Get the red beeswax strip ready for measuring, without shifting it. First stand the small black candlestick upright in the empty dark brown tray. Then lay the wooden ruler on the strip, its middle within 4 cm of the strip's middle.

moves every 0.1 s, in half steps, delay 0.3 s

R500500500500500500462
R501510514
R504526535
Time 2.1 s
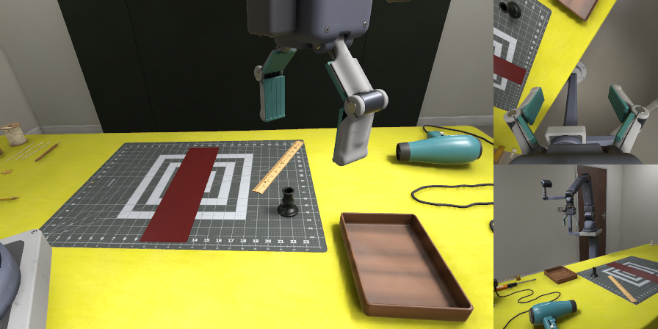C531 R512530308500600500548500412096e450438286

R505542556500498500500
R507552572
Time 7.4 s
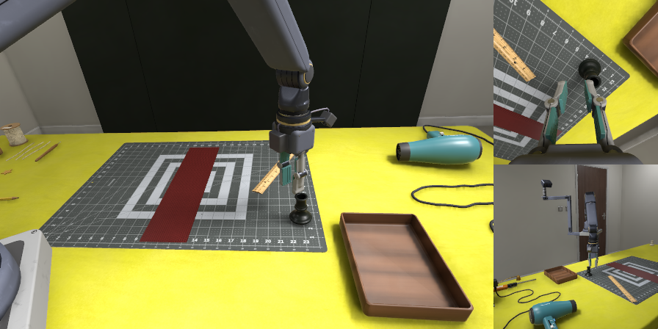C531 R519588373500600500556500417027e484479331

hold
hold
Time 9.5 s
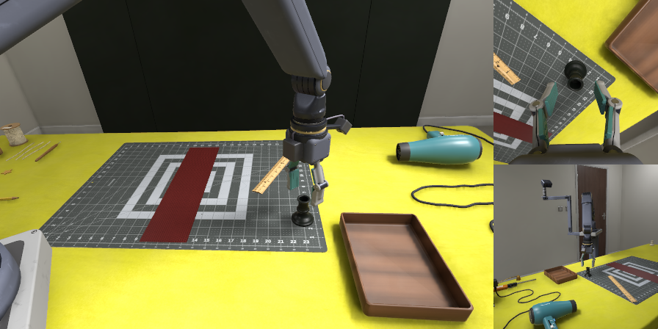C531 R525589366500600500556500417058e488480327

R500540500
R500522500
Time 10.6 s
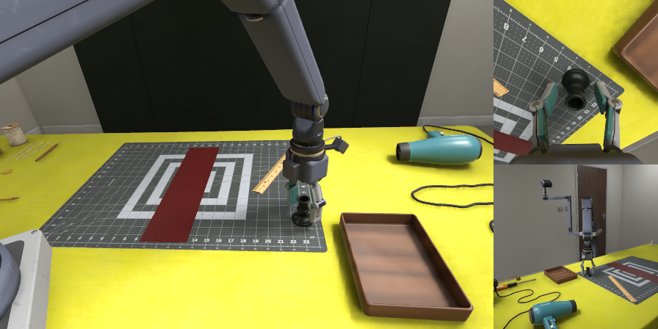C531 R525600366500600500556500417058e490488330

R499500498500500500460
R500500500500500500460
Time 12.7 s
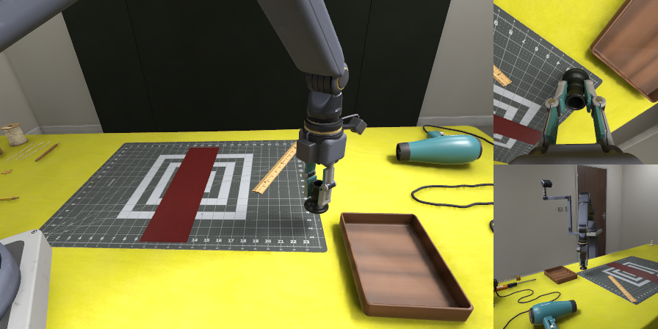C531 R532587360500600500556500417026e491480323

R574506436
R566518442
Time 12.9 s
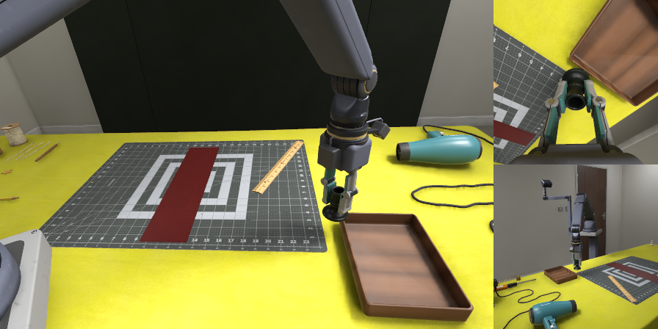C531 R540587353500600500556500417026e495481318

R547536459
R529548475
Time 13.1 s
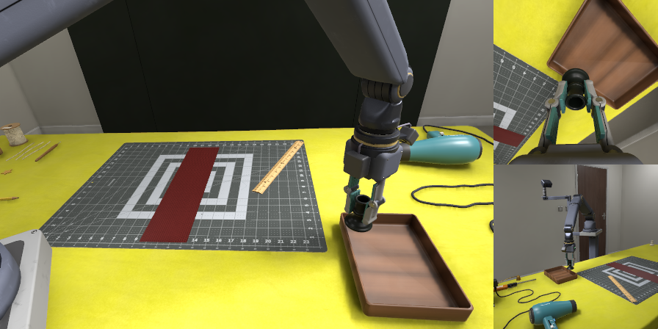C531 R549587345500600500556500417026e499483314

R514544489
R505536496
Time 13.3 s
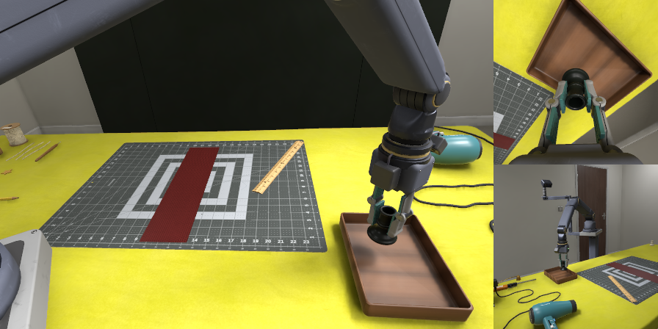C531 R556588339500600500556500417026e503488310

R500526500
R498516501
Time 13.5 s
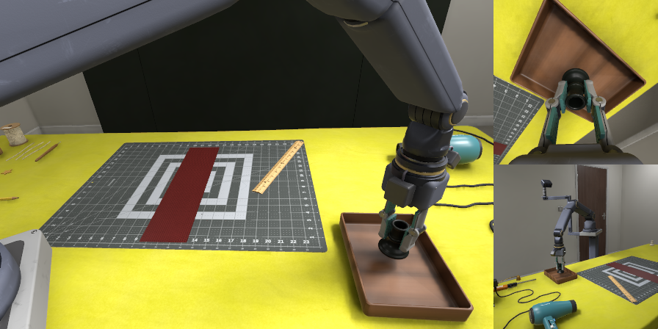C531 R560594336500600500556500417026e506493309

hold
hold
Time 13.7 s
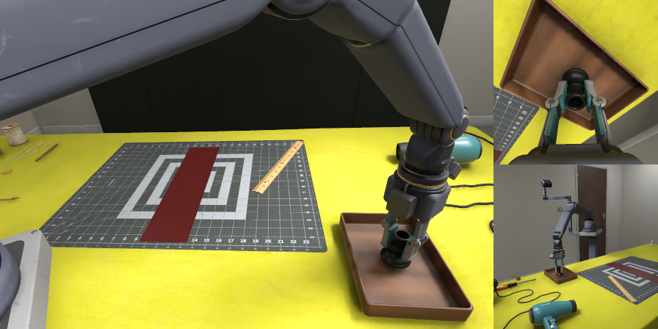C531 R561598335500600500556500417026e507497309

R498504501500500500524
R498500501
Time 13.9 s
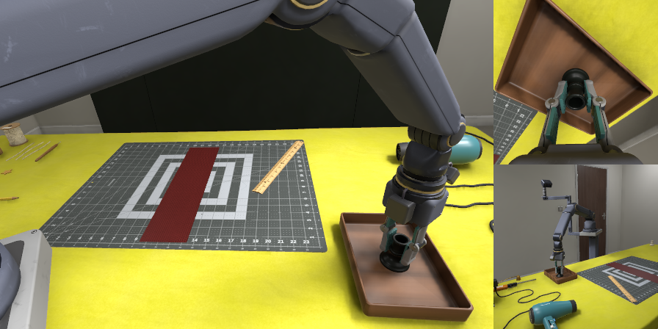C531 R561600335500600500556500417026e507498309

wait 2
R500500500
hold
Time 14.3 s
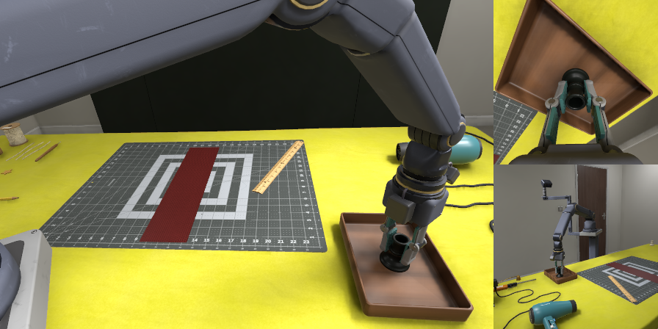C531 R560600335500600500556500417026e507498309

hold
hold
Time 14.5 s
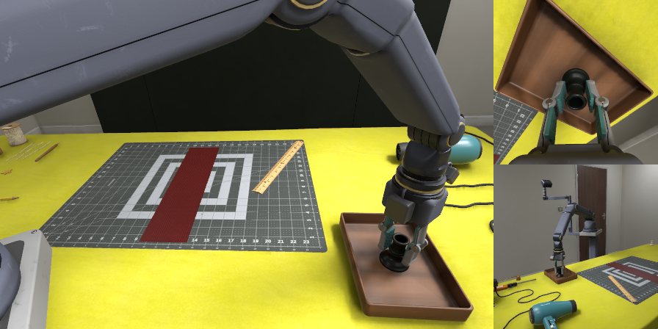C531 R560600335500600500556500417035e507498309

R500472500
R498444504
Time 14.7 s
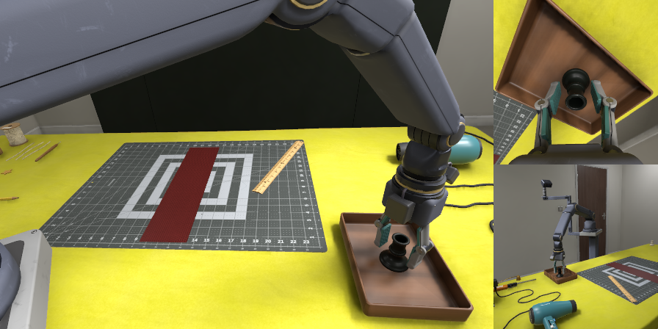C531 R560600335500600500556500417050e507498309

R491432522502498499500
R481438545503496498500
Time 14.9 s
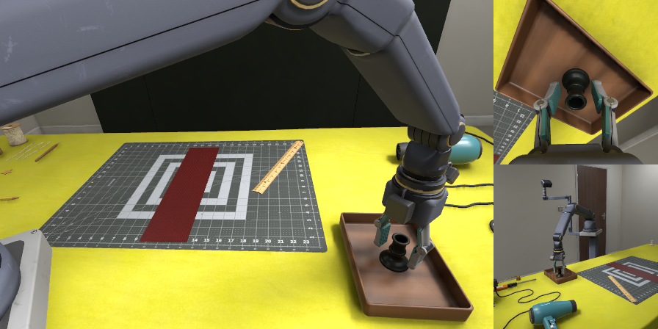C531 R560600335500600500556500417050e507498309

R469460569505492494500
R463486586507488490490
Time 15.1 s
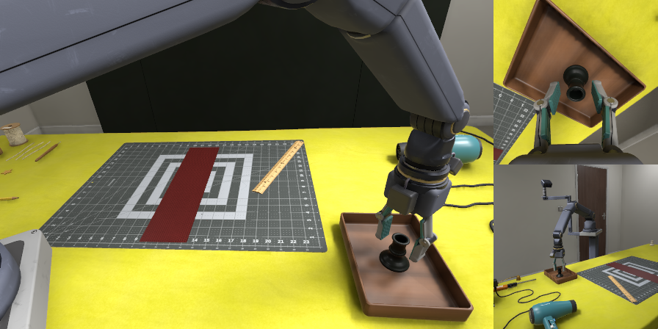C531 R560593336500600500556500417050e506493309

R460498593509486488500
R459502591510486487500
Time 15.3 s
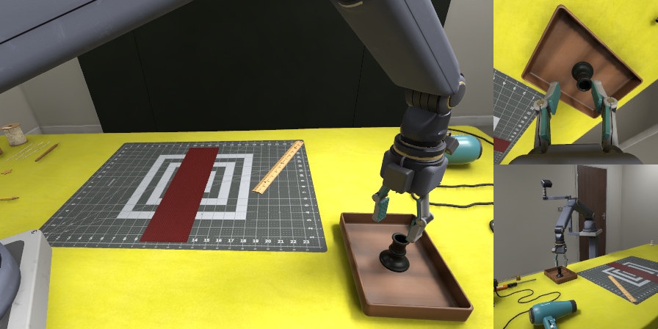C531 R558586340502600501557500418050e503488310

R460502593510486487500
R460502593512486489500
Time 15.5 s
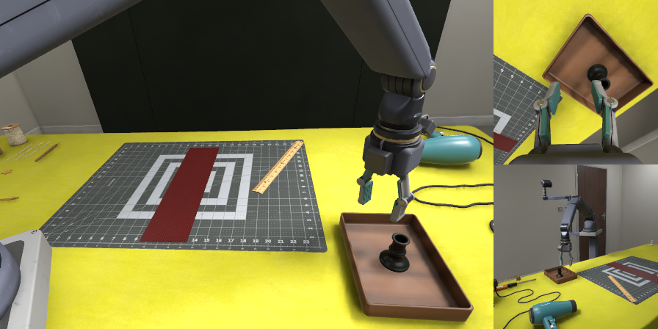C531 R554584350505600504561500420050e500485314

R460502593512486489500
R460502593512486489500
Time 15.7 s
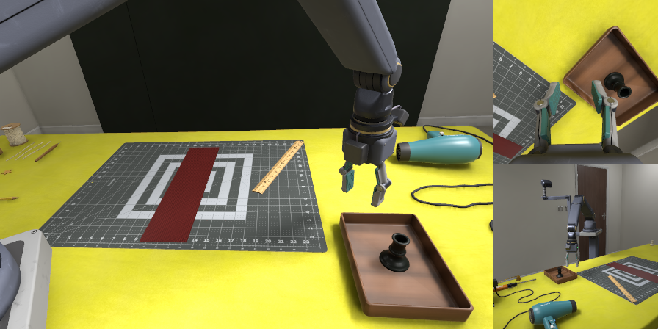C531 R549585360510599508565500424050e496483319

R459500594513486490500
R459500591513486490500
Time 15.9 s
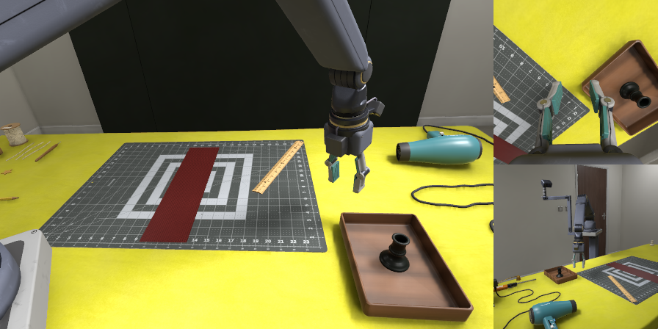C531 R545585371514598513569500428040e493483323

R460502593513486490500
R460502593513486490500
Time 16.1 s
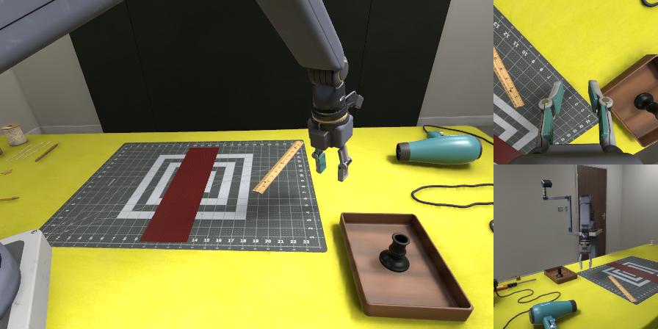C531 R540585381517597518573500431040e490484328

R459502591513486490500
R459506591513486490500
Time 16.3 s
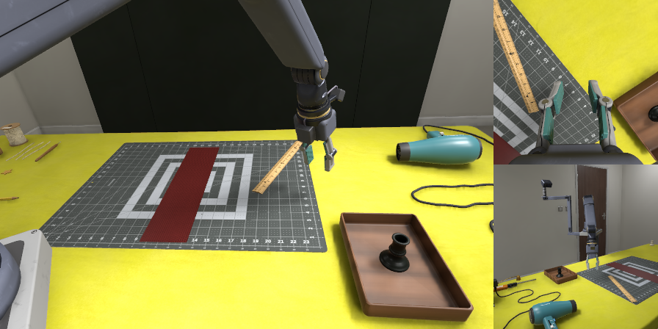C531 R536585392520595523576500436040e487485332

R461514587514486492500
R466526578512488493500
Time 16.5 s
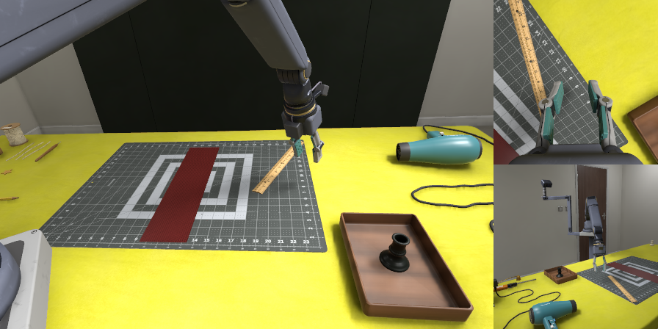C531 R531585402522593529580500440040e484488337

R475540559511490494500
R482548539508494497500
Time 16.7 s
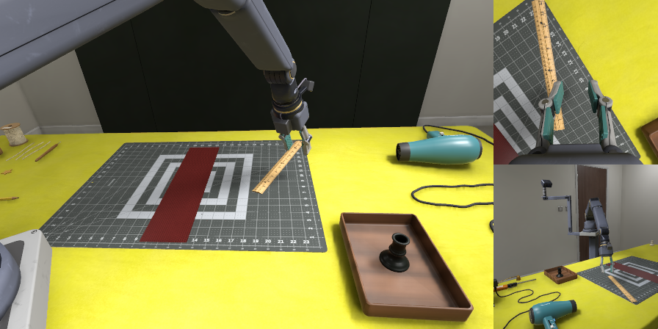C531 R526586412524591534583500444040e480491341

R490546520503496498500
R499538506502498499500
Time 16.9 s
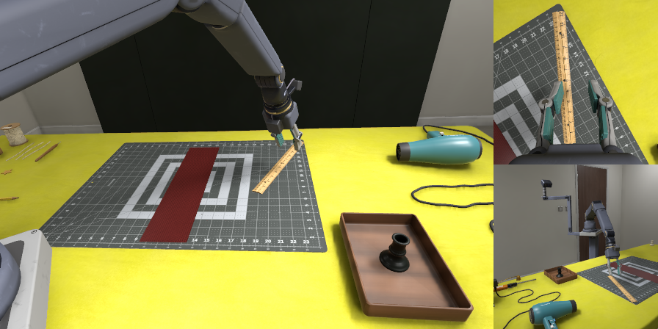C531 R522589421524589540586500448040e478497345

R500522500
hold
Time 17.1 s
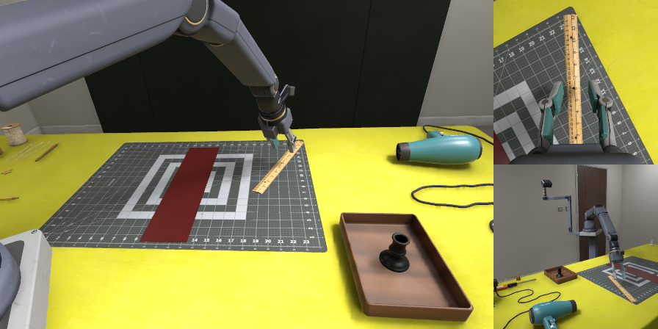C531 R520594426524587543587500450040e477503347

R500500500
hold
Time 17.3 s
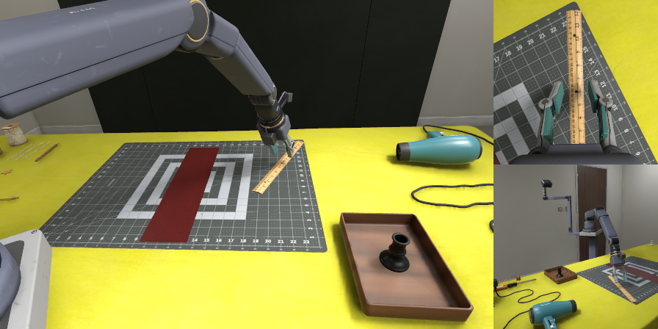C531 R520598427524587543587500451040e477507348

R500502500
R502512499
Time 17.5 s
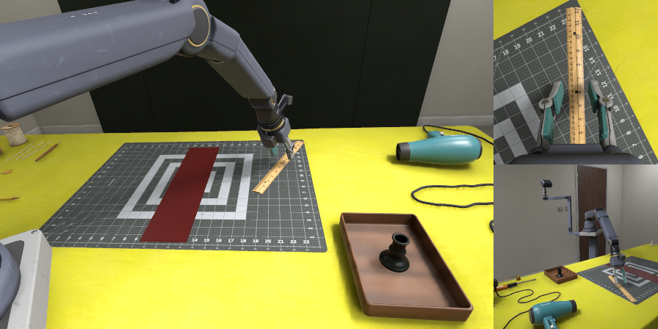C531 R520599427524587543587500451040e477508348

R502522499
R502522499
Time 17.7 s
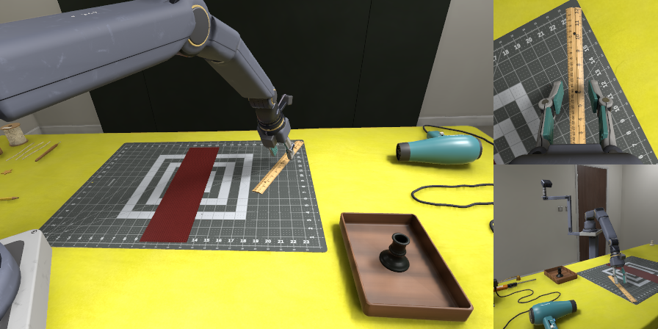C531 R520599427524587543587500451040e477508348

R500516500
R501510502
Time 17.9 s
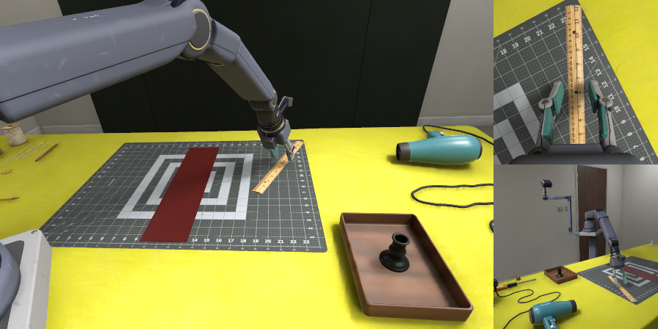C531 R520601427524587543587500451040e477509348

R500508500
hold
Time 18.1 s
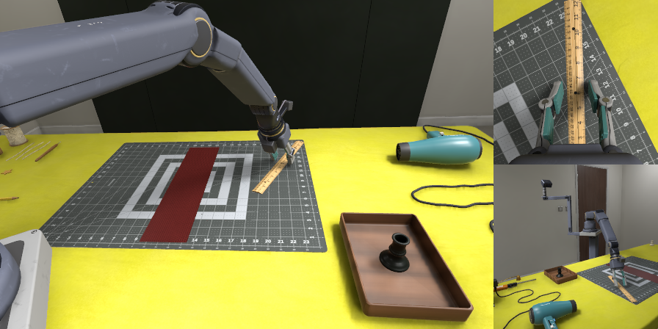C531 R520603427524587543587500451040e477511348

R499506498500500500500
hold
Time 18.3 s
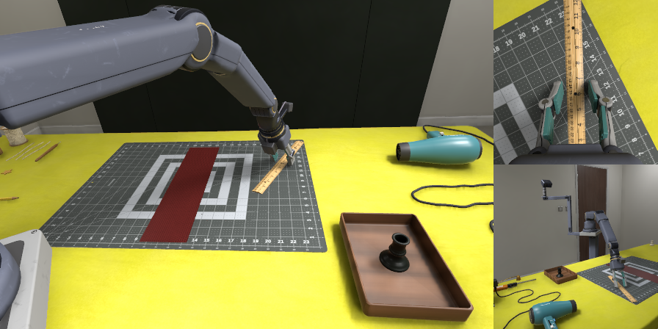C531 R520604427524587544587500451040e477512348

hold
R499506498500500500490
R499506498500500500490
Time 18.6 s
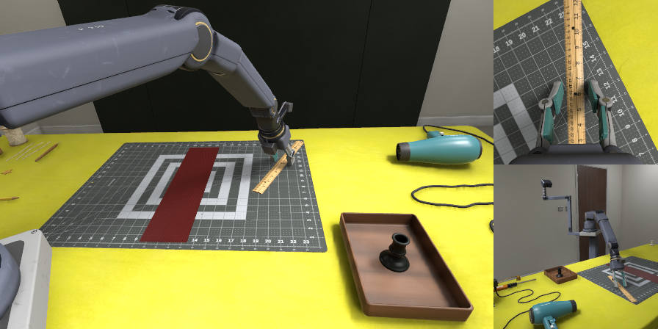C531 R520604427525586544587500451040e477512348

R499506498498500501490
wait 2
R499506498500500500490
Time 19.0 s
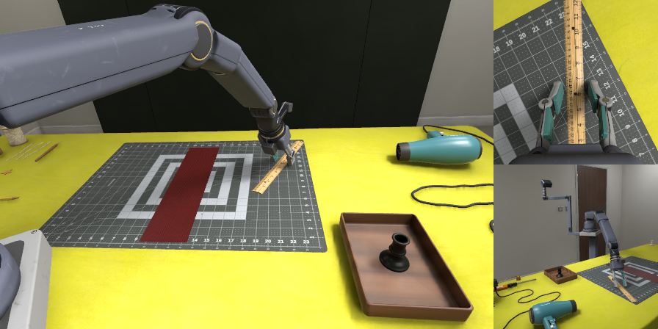C531 R520604427525586544587500451040e477512348

R499506498500500500493
hold
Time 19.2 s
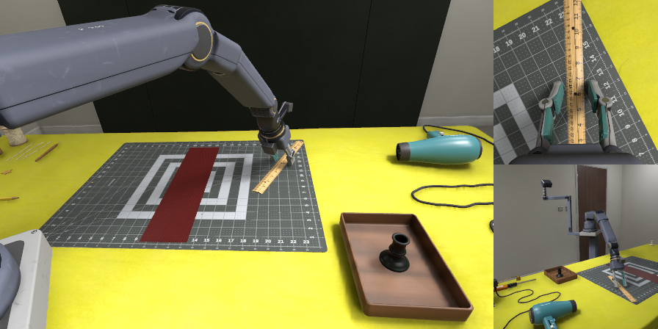C531 R520604427525586544587500451038e477512348

hold
hold
